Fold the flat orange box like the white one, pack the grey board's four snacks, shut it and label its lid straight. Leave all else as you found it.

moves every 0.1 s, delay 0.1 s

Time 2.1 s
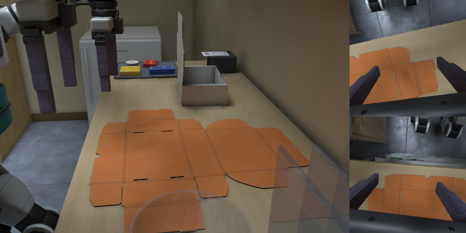C525 R447556388500600500498500600128e406502327 L457571456500600500497500600128e426513524

hold
B505500500
B519500500
B534500500
B544500500
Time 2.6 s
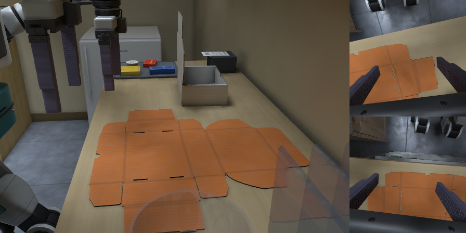C525 R452556388501600500498500600128e409502327 L461571456501600500497500600128e429513524

B543500500
B533500500
B516500500
hold
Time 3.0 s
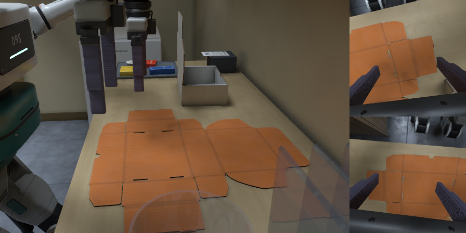C525 R469556389500600500498500600128e427502327 L479571457500600500497500600128e447513525

hold
hold
hold
hold
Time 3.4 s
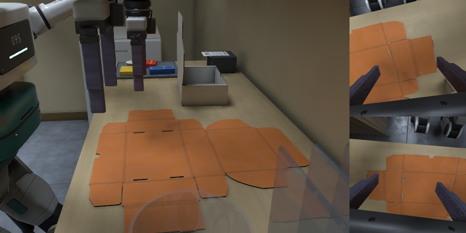C525 R468556389500600500498500600128e427502327 L478571457500600500497500600128e447513525

hold
R511512483500499500460 L501507513500499500460
R522524465500498500460 L502514525500498500460
R527529458500498500460 L503518530500497500460
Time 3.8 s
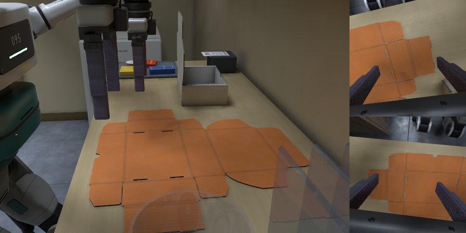C525 R471560384500600500496500600126e427504326 L478573461500600500496500600128e447514527

R526528458500498500460e495519485 L503517530500497500500
R526528459500498500460 L503517530500497500460
R526528459499497499460 L503517530501497500460
R526529458499497499460 L502519528501498500460
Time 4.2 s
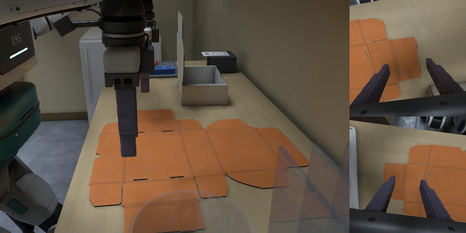C525 R483572366499600501493499600044e426513319 L480581474500600500492500600072e443519538

R526529459500498499464 L502521526500498500460
R524532462500498500500 L502525521500498500460
R522537467e504512499 L502530515500499501478e495511510
R515545478499499499500e504512499 L501532508
